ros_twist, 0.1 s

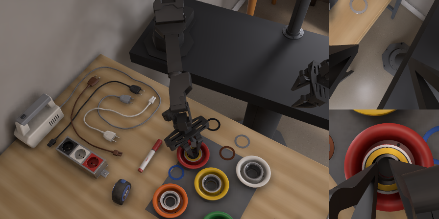R 529 -148 37, 16 32 -94, 88 -48 -2, 15. L 270 92 159, 16 -43 -89, -96 -27 -4, 66. Camera 1019 49 1104, -47 -28 -84, -44 90 -5

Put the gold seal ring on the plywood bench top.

right_twist: {linear: {x: 0.001, y: 0.004, z: -0.009}, angular: {x: 0.01, y: 0.00, z: 0.02}}
right_gripper: {position: 0.015}
left_twist: {linear: {x: 0.000, y: 0.000, z: 0.000}, angular: {x: 0.00, y: 0.00, z: 0.00}}
left_gripper: {position: 0.066}
